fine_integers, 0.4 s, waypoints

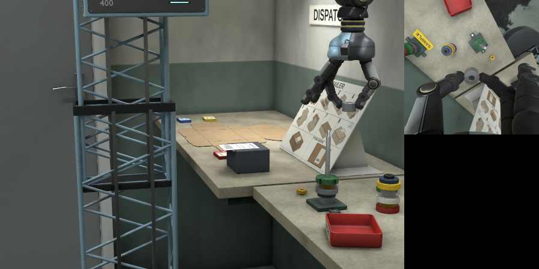R 467 537 274, 0 -1 -100, -62 -78 1, 29, tips 0 -27 175, 30 107 171, 0 25 178, -30 101 174. Base. Camera 1917 -150 511, -96 20 -20, 20 98 -1
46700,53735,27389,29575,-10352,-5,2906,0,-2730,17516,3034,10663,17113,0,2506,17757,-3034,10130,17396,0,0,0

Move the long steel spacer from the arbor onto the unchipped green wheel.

42475,63815,14953,30395,-7725,39,1425,0,-1532,17157,3034,10652,17121,0,530,17107,-3034,10104,17411,22,1,1
